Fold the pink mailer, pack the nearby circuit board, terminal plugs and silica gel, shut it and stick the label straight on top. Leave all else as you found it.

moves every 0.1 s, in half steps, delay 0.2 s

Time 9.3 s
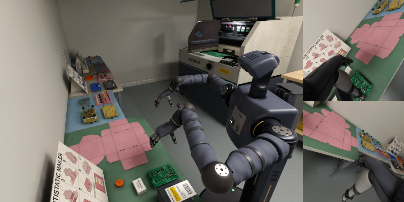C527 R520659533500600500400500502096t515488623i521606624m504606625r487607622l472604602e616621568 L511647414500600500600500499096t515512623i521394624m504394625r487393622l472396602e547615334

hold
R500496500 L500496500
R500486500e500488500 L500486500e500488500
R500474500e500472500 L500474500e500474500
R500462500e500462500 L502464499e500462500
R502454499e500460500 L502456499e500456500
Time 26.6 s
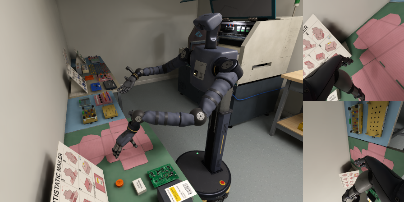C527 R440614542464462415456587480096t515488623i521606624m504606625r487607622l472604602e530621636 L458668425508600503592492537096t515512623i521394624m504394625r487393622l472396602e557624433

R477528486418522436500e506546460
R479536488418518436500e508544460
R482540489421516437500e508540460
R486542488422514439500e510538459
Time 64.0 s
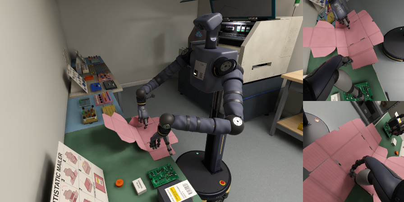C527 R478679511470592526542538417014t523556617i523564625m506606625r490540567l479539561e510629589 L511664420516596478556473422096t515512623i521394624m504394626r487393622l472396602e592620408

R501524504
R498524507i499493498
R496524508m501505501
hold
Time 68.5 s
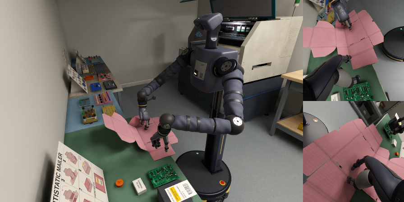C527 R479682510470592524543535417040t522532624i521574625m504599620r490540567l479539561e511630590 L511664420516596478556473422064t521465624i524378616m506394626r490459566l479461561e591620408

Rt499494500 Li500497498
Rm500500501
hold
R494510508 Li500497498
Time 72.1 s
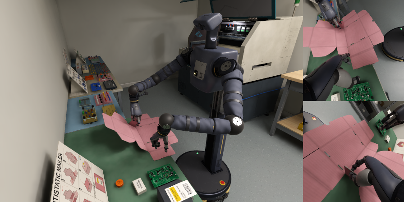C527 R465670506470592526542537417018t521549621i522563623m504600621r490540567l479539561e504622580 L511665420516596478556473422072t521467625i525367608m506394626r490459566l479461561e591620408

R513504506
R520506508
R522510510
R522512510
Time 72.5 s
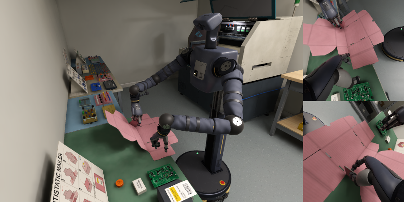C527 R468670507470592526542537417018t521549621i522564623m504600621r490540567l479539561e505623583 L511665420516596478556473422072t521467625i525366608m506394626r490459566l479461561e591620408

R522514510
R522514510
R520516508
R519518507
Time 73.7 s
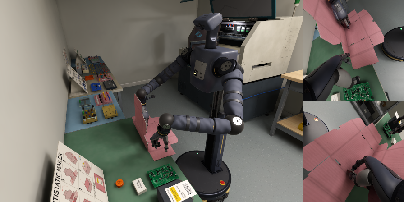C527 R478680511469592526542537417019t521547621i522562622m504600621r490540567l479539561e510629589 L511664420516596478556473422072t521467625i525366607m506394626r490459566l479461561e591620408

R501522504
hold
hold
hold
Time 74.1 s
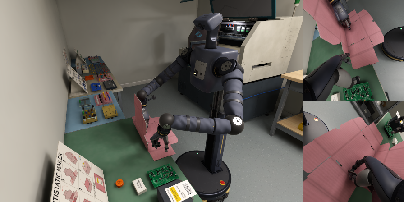C527 R478682511469592525542537417019t521546622i522561622m503599620r490540567l479539561e511630589 L511664420516596478556473422072t521467625i525366607m506394626r490459566l479461561e591620408

L499492509503494503500
R499516504504500501500 L500484521506488506500
R499516504507500502500 L502474533510480511500
R499518503509500503500 L503466541515474514500
R499518503511500503500 L504462545518474515500
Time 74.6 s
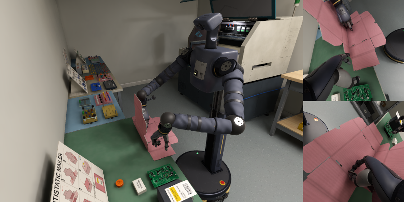C527 R478682511469592525542537417019t521546622i522561622m503599620r490540567l479539561e511630589 L511662423514597482562477425072t521467625i525366607m506394626r490459566l479461561e595620407

R499518504511500503500 L501462544515474514500
L490468541514476512500
R499520504507500502500 L477474535512480511500
L457484522507488508500
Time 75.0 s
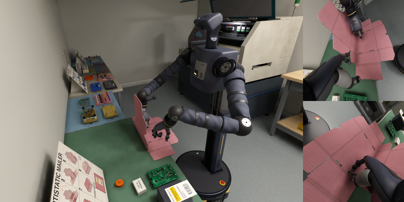C527 R478682511467590529541541419019t521546622i522561622m503599619r490540567l479539561e510630588 L512654434505600495578493437072t521467625i525366607m506394626r490459566l479461561e602621407

L438494509
R497520505508500499500 L434500498
L441502492i500498498
L448502489
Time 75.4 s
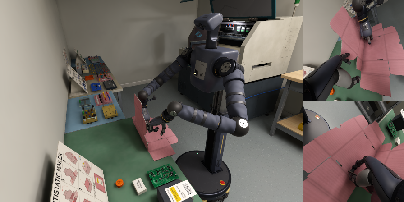C527 R478682511467590529541541419019t521545622i522560622m503598619r490540567l479539561e510630587 L502650438500600500582500443072t521467625i525366607m506394626r490459566l479461561e593624410

L457502491i498497497
L484500497500498500500i495497497
L516500499
L542502499i495497497
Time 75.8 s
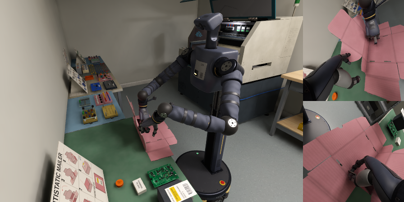C527 R478682510467590529541542419019t521545622i522561622m502597619r490540567l479539561e510629587 L493651436500600500582500443071t521467625i527367608m506394626r490459566l479461561e586623412

L554506499499502498500i496497497
L547516489496510493500i498497497
L530524476490516489500i502497498
L516532465487522485500i503498498
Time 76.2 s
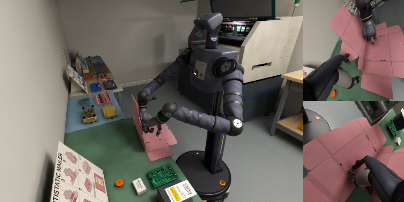C527 R478682510467590529541542419019t521545622i522561622m502597619r490540567l479539561e510630587 L503651436501600499581499442072t521467625i521366607m506394626r490459566l479461561e595623409

L510536459484526484500i503500500
L509538457484528482500i502503502
L509534457484528484500i501503503
L506528467487522487500
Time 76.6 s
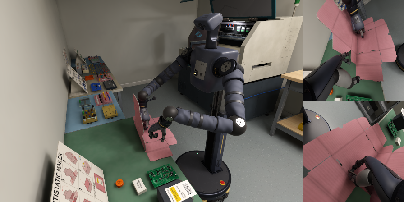C527 R478682510467590529541542419019t521545622i522561622m502597619r490540567l479539561e510630587 L507658428510599487569484429073t521467625i524365606m506394626r490459566l479461561e593620408

L503520478493514490500
L500510487496508495500i500500499
Li500498498
hold
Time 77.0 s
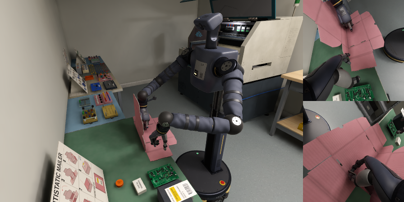C527 R478682510467590529541542419019t521545622i522561622m502597619r490540567l479539561e510629587 L510663421517596478556473422072t520467625i525367608m506394626r490459566l479461561e590619408

Li500497498
L497500503500498500500i500497498
L496494514503492503500
R499522509 L495484529506486506500
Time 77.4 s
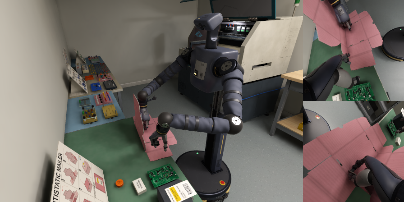C527 R478682510467590529541542419019t521545622i522561622m502597619r490540567l479539561e510629587 L510663421516596478556472422072t520467625i525366608m506394626r490459566l479461561e590619408

L492472547510480511500
R499524509 L492462559513474515500i500498498
L492460566516470516500
L490460568518470515500
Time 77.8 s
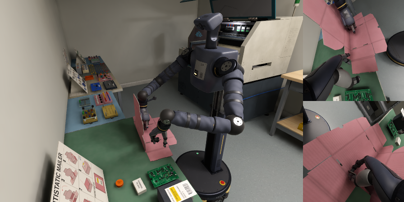C527 R478682510467590529541542419019t521545622i522561622m502597619r490540567l479539561e510630587 L509658429512598485567481428072t520467625i525367608m506394626r490459566l479461561e594621408

L487462569515474514500
L480464574512478511500
L470466583508486506500
L459468589
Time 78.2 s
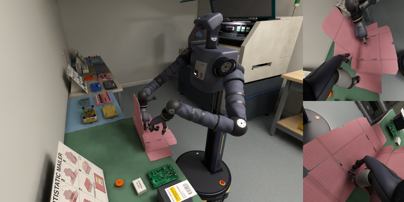C527 R478682510467590529541542419019t521545622i522561622m502597619r490540567l479539561e510630587 L507649444502600497582497442072t520467625i524367608m506394626r490459566l479461561e595624410

L447472576
L441478557
L437486527
L437496499
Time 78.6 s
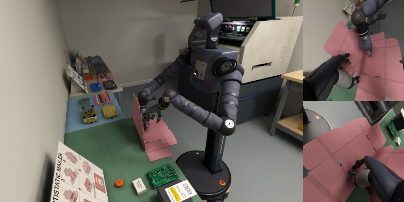C527 R478682510467590529541541419019t521545622i522561622m502597619r490540567l479539561e510630587 L498642462500600500584500446072t520467625i524367608m506394626r490459566l479461561e580626417

L439504486
L445508484
L449512485
L454514487
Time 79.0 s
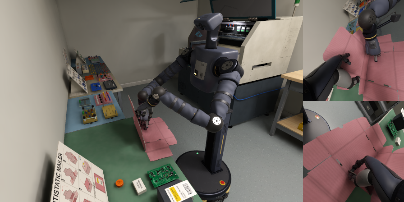C527 R478682510467590529541542419019t521545622i522561622m502597619r490540567l479539561e510630587 L485641462501600500584499445071t520467625i525367608m507395626r490459566l479461561e570624421

L467514490
hold
L511498501
L535492505
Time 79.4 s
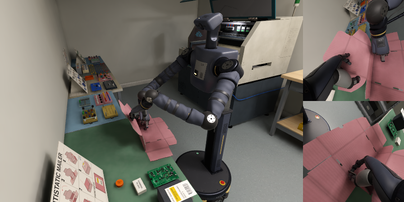C527 R478682510467590529541541419019t521545622i522561622m502597619r490540567l479539561e510630587 L478643460501600500584499445071t520467625i524366607m508396626r490459566l479461561e567623423

L556490503
L568492495
L576502476
L576514457499502496500
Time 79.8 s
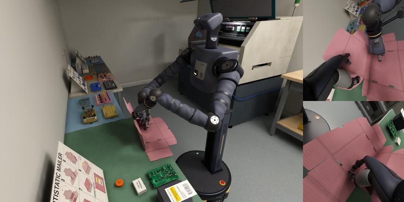C527 R478682510467590529541541419019t521545622i522561622m502597619r490540567l479539561e510630587 L487641461500600500584500446072t520467625i524366607m507394626r490459566l479461561e575624418

L555528436496512493500
L529540421491520490500
L510548413489526487500
L500552410487528485500
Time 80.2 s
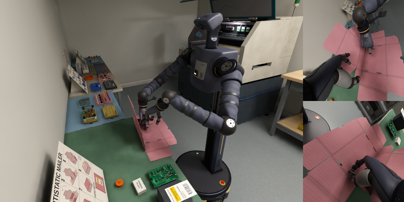C527 R478682510467590529541542419019t521545622i522561622m502597619r490540567l479539561e510630587 L502645449502600497581497441072t520467625i524366607m506394626r490459566l479461561e589623411

L497554406487530485500
L498552410487530485500
L498542427488524489500
L497532451491516492500
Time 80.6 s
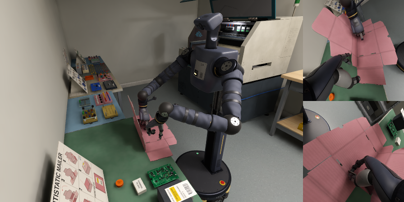C527 R478682510467590529541541419019t521545622i522561622m502597619r490540567l479539561e510630587 L504656429511598487565483426072t520467625i524366607m506394626r490459566l479461561e587619409

R499524509 L496516474494508496500
L498506492
hold
L496502501500500500500
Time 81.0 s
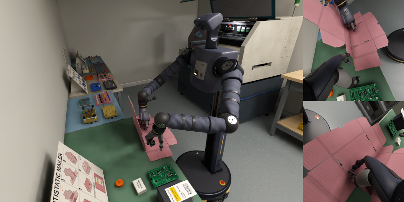C527 R478682510467590529541541419019t521545622i522561622m502597619r490540567l479539561e510630587 L504661419514597480556476421072t520467625i524366607m506394626r490459566l479461561e585618409

L494504500500502500500
L487514494497508497500
L477526488494514496500
L465540484490522495500
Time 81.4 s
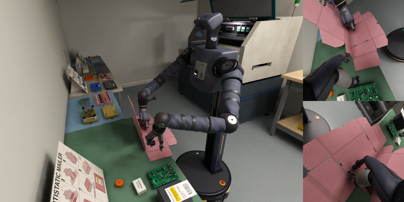C527 R478682510467590529541542419019t521545622i522561622m502597619r490540567l479539561e510630587 L504662419514597480555475420072t520467625i524366607m506394626r490459566l479461561e584618409

L456552481487528494500
L438548482490524495500
L425540488495514497500
L430530518
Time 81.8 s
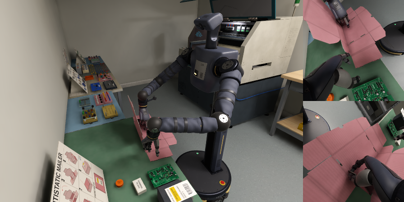C527 R478682510467590529541542419019t521545622i522561622m502597619r490540567l479539561e510630587 L496671415514594470539467414072t520467625i524366607m506394626r490459566l479461561e570617416

L450522546
L481514552498500501500
L512508544
L535504531500494500500
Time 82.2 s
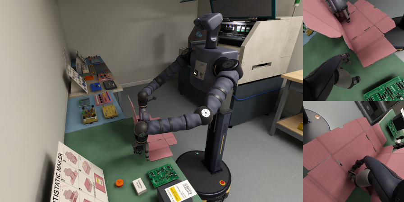C527 R478682510467590529541541419019t521545622i522561622m502597619r490540567l479539561e510630587 L484676421513594468536466413072t520467625i524366607m506394626r490459566l479461561e560616424

L547502521499488503500
L552504525497486505500i501498498
L551504536497486509500i502498498
L545502549494486513500i504498498
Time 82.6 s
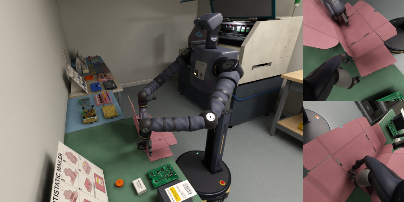C527 R478682510467590529541541419019t521545622i522561622m502597619r490540567l479539561e510630587 L492676427514594468541465416072t520467625i524365607m506394626r490459566l479461561e572622419

L539500561494486513500i505498498
L525502572494482508500i506498498
L512502576496478506500
L495502575499472503500i502498498
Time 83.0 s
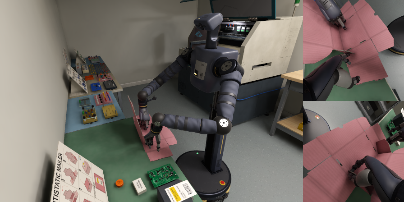C527 R478682510467590529541542419019t521545622i522561622m502597619r490540567l479539561e510630587 L502676439509593465554466423072t520467625i526366607m506394626r490459566l479461561e584628417

L480502576502470499500
L471502568501474497500i502493494
L467500548500480500500
L478500522
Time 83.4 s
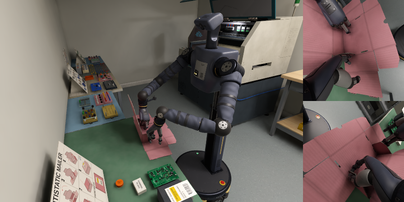C527 R478682511467589530540542419017t522545622i522561622m504591620r490540567l479539561e510630587 L503677451514593465569466436068t520467625i525374614m506394626r490459566l479461561e582631421

L490502503502496499500
L495502497
L496500499500500500500
L499500496500504500500
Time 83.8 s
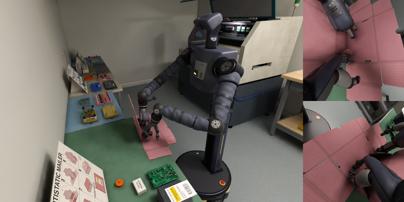C527 R478682511467589530540542419017t522545622i522561622m504592620r490540567l479539561e510630587 L499677458518593467574466443070t520467625i527371612m506394626r490459566l479461561e577633426

L503502491500506500500
L514502477500512500500
L519502462500522500500
L518504450500526500500
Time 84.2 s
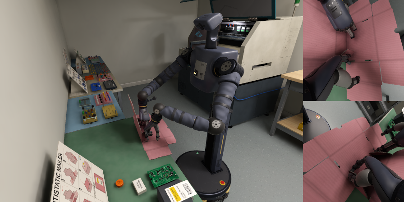C527 R478682511467589530541542419017t522545622i522561622m504592620r490540567l479539561e510630587 L500676457516593466572466440069t520467625i527371612m506394626r490459566l479461561e580632424

L511502444502526499500
L501496439503522497500
L498492442505516496500
L515490462508502498500
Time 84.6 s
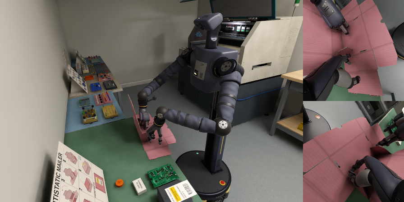C527 R478682511467589530541542419017t522545622i522561622m504592620r490540567l479539561e510630587 L504676446510593464560466427070t520467625i526371611m506394626r490459566l479461561e585628417

L536490482510486499500
L554492499513474500500
L564496511515470500500
L570502528516470503500
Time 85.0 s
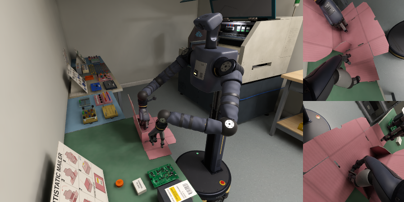C527 R478682511467589530541542419017t522545622i522561622m504592620r490540567l479539561e510630587 L509674439511595471562470427070t520467625i526371611m506394626r490459566l479461561e593627412

L571508544514474506500
L574514560513480508500
L573520569512484511500
L574522573513484513500
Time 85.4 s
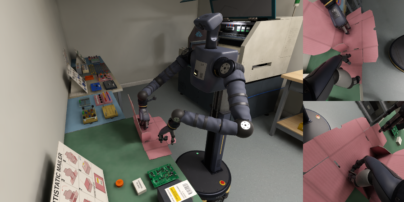C527 R478682511467589530541542419017t522545622i522561622m504592620r490540567l479539561e510630587 L525674447512598484577480439070t521467625i526371611m506394626r490459566l479461561e612627410

L574522575514484512500
L573522575514486512500
L570526574513486513500
L559542567513490515500
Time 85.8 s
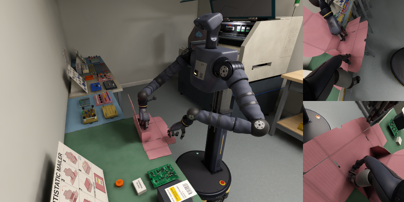C527 R478682511467589530541542419017t522545622i522561622m504592620r490540567l479539561e510630587 L542678464504600495585494447070t521467625i526371611m506394626r490459566l479461561e630627413

L542562558514494517500
L522582548512496517500
L505594541510498518500
L493580530509500514500
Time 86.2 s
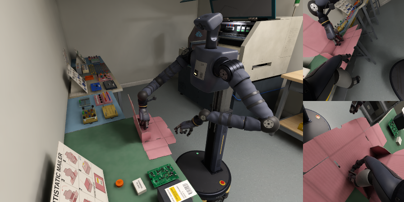C527 R478682511467589530541542419017t522545622i522561622m504592620r490540567l479539561e510630587 L553689479491600505588510453070t521467625i526371611m506394626r490459566l479461561e645631424

L488556521505500509500
L489530510
hold
hold
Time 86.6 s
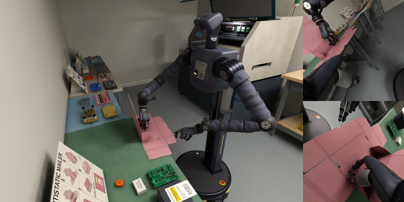C527 R478682511467589530541542419017t522545622i522561622m504592620r490540567l479539561e510630587 L552704485482598510587520455070t521467625i526370611m506394626r490459566l479461561e646636432

hold
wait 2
L497500497
hold
hold
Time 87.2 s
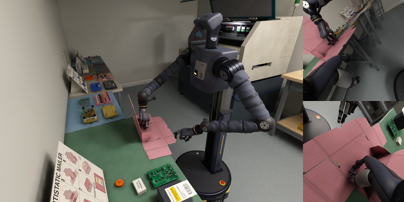C527 R478682511467589530541542419017t522545622i522561622m504592620r490540567l479539561e510630587 L552704485482598509587520455070t521467625i526370611m506394626r490459566l479461561e646636431

hold
R499518504506500500500 L497502499
R501518502509500501500
R501514502511500503500
R501510502514498504500
R500510500514498504500
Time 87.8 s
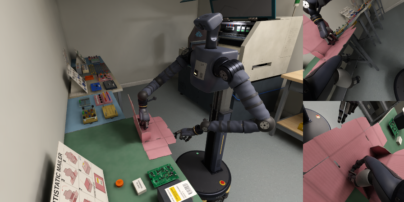C527 R478682511466589531540544420017t522545622i522561622m504592619r490540567l479539561e510629586 L552704485482598509587520455070t521467625i526370611m506394626r490459566l479461561e646636431

R500508500513498502500
R499508503511494503500t499514494
R499510503509492501500
R497510503509492501500
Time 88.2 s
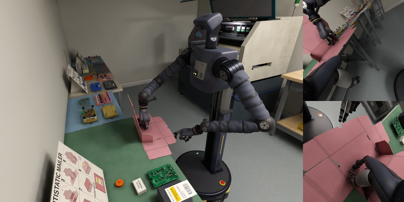C527 R478682511464586535541548422018t522545622i522563623m504592619r490540567l479539561e509629584 L552704485482598509587520455070t521467625i526370611m506394626r490459566l479461561e646636431

R496510501507490502500t498513494
R497512503506492500500
R497514503504494501500
R497516503504496499500
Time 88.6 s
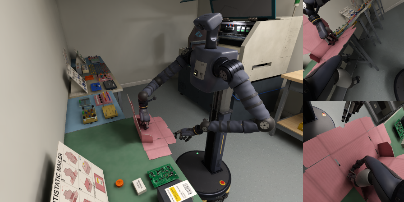C527 R478681511461586533545549425018t523545622i522563623m503592620r490540567l479539561e509628584 L552704485482598509587520455070t521467625i526370611m506394626r490459566l479461561e646636431

R496518506501498497500
R496520506
R496520506504500499500
hold
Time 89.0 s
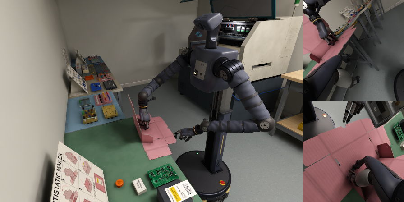C527 R478682511462588530547546425017t524546622i522563623m503591620r490540567l479539561e509629586 L552704485482598509587520455070t521467625i526370611m506394626r490459566l479461561e646636431

hold
L483498506500502500500
L466496511
L447492519
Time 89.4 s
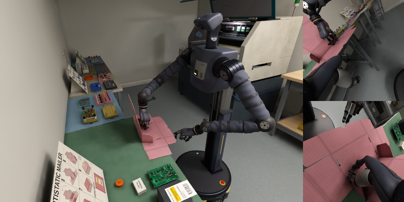C527 R478682511462588529547545424016t524546622i522563623m503591619r490540567l479539561e509629586 L552704485482598509587520454070t521467625i526370611m506394626r490459566l479461561e645637431

L438488524
L447472517499502496500
L461454508498502494500
L471436501495500491500
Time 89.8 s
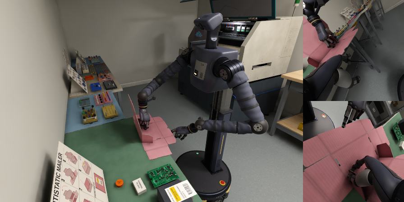C527 R477682510462588529547545424016t524546622i522563623m503591619r490540567l479539561e509629586 L541702489483598509586520454069t521467625i526370611m507395626r490459566l479461561e636643434

R499520504506498498500 L476426497494498487500
L470426493493500485500
L461432489493500485500
L449440485494500487500
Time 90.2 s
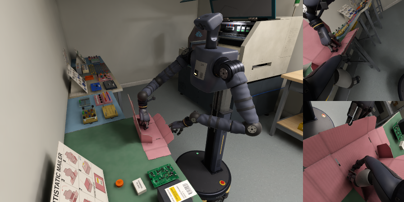C527 R477682510462588529547545424016t524545622i522562623m502591620r490540567l479539561e509629586 L536689489490599505587511453069t521467625i526370611m507396626r490459566l479461561e628644432

L438450482494500489500
L431462482496500493500
L431476482499500496500
R500518506 L438496484499498498500
